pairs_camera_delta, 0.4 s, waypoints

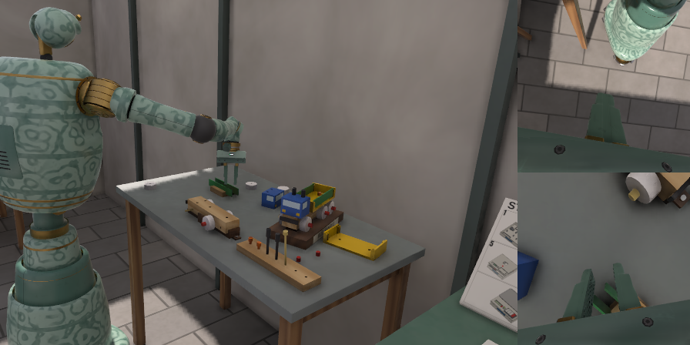R -110 35 1731, -3 100 4, -100 -3 -8, 25. L -849 -210 1953, 16 99 3, -82 15 -55, 0. Base. Camera 658, 4 -95 -31

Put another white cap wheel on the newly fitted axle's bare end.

R: position x=+21 y=-10 z=+40 rotation rx=-6.4 ry=-27.0 rz=-12.2 grip=+14 | L: position x=+0 y=+0 z=+0 rotation rx=+0.0 ry=+0.0 rz=-0.1 | base forward=+0 left=+0 turn_left=+0.0
